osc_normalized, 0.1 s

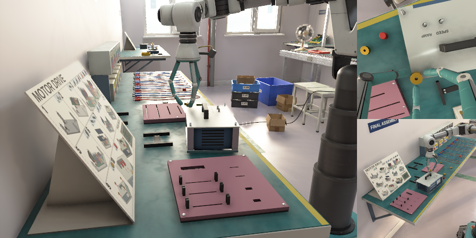R 572 -144 100, 0 0 -100, 84 54 0, 34, tips 0 -23 200, 20 12 200, -20 11 200. Base. Camera 876 765 361, -27 -91 -32, -96 29 -1

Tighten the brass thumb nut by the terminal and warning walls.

[0.000, 0.000, 0.000, 0.001, 0.000, -0.026, 0.69, 0.000, 0.019, 0.000, -0.012, -0.009, 0.000, 0.015, -0.009, 0.000, 0.000, 0.000, 0.000]
